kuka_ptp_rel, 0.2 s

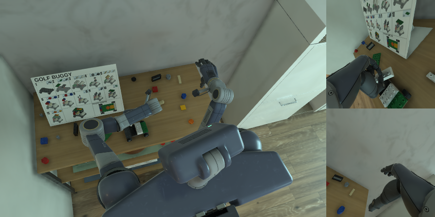R joints -15 28 38 123 3 -82 -23, 521 -301 332, 49 -10 -87, 86 -9 49, 96, tips 15 -12 123, 21 106 124, 4 106 125, -13 107 122, -28 104 102. L joints 6 68 -99 74 47 -105 140, 489 71 97, 1 -1 -100, -37 -93 0, 0, tips 17 -37 106, 20 -53 108, 6 -45 63, -10 -43 56, -22 -42 51. Torso joints 618. Base. Camera -48 186 1268, 42 -23 -88, -34 -94 9

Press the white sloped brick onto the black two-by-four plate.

R: PTP_REL {A1 -0.09, A2 -0.41, A3 0.13, A4 -0.04, A5 0.20, A6 0.39, A7 0.07}
L: PTP_REL {A1 0.94, A2 -3.94, A3 2.49, A4 -1.46, A5 1.83, A6 -4.74, A7 10.21}
L: GRIP(0.2)
SET_torso({t1 1.7})
